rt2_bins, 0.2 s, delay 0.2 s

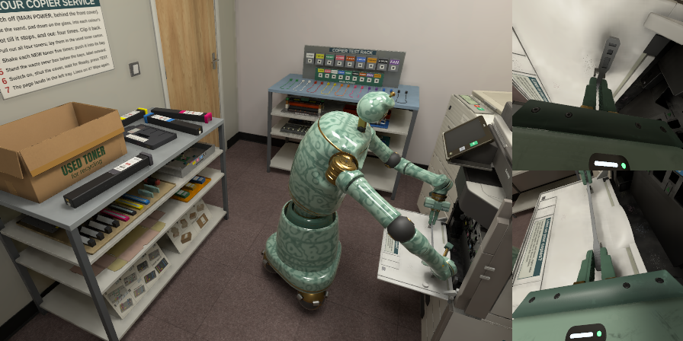R 612 -131 559, 0 85 -53, 100 0 0, 12. L 612 144 561, -1 -39 -92, 100 0 -1, 7. Base. Camera 303 -1410 1629, -35 79 -50, 91 41 0

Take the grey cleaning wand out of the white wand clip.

0 128 128 128 128 128 128 255 128 128 128 128 128 128 255 126 173 128
